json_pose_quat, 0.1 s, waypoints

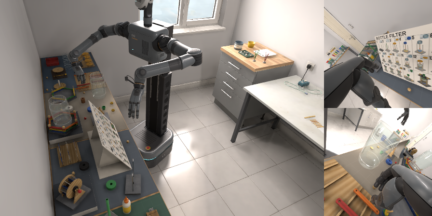R 395 -432 88, 0 -1 -100, 30 95 -1, 20, tips 17 29 123, 25 65 125, 6 65 124, -13 41 66. L 544 340 271, -1 1 -100, -87 -50 0, 96, tips 17 13 122, 29 -106 123, 6 -107 125, -18 -107 121. Base. Camera 1332 1136 1143, -64 -47 -61, -63 78 6
{"right": {"position": [0.395, -0.432, 0.088], "rotation": [0.000, 0.151, 0.989, -0.004], "gripper": 0.020, "thumb": [0.017, 0.029, 0.123], "index": [0.025, 0.065, 0.125], "middle": [0.006, 0.065, 0.124], "ring": [-0.013, 0.041, 0.066]}, "left": {"position": [0.544, 0.340, 0.271], "rotation": [0.002, -0.865, 0.502, 0.004], "gripper": 0.096, "thumb": [0.017, 0.013, 0.122], "index": [0.029, -0.106, 0.123], "middle": [0.006, -0.107, 0.125], "ring": [-0.018, -0.107, 0.121]}, "base": [0.000, 0.000, 0.000]}

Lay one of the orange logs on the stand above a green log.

{"right": {"position": [0.384, -0.434, 0.053], "rotation": [0.001, 0.227, 0.974, -0.005], "thumb": [0.017, 0.027, 0.123], "index": [0.026, 0.066, 0.125], "middle": [0.006, 0.066, 0.124], "ring": [-0.013, 0.040, 0.066]}, "left": {"position": [0.544, 0.340, 0.272]}, "base": [0.000, 0.000, -0.001]}
